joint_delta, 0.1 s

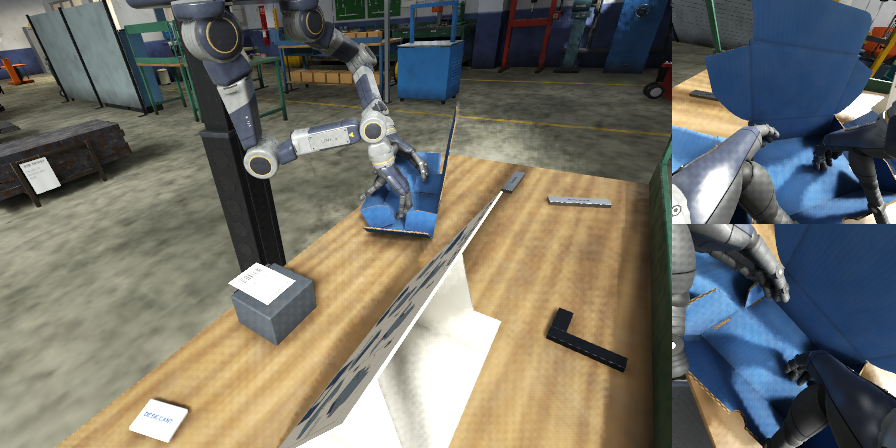R joints -61 15 43 88 -11 -84 2, 401 -38 35, -36 -9 -93, 89 25 -37, 96, tips 15 -24 118, 20 98 125, 4 90 125, -13 90 122, -27 90 109. L joints 66 59 -133 102 -7 -20 124, 414 72 81, 1 -70 -72, -99 -9 7, 96, tips 15 26 115, 21 -120 116, 4 -120 117, -12 -119 113, -29 -119 91. Torso joints 676. Base. Camera 639 -867 521, -37 77 -53, 92 39 -8

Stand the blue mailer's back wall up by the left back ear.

R505504501476494502496492t500519507i500496501m500500500r500500500l500502500 L495500500496506503502500t501510491i500490491m500490491r495487490l501495495 T499 B500500500
